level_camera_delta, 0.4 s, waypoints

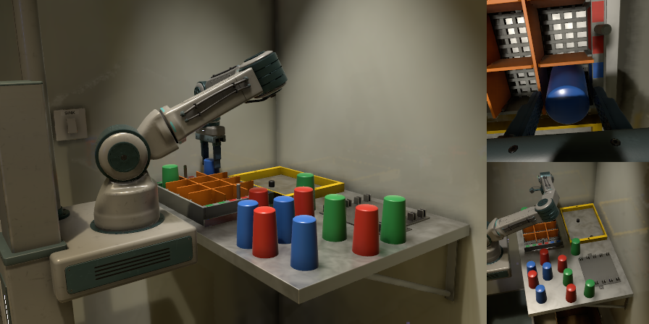R -111 317 1472, 0 100 0, -57 0 82, 60. Base. Camera 413, -1 21 98, 100 3 0

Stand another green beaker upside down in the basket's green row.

R510459493500500500500 B500500500
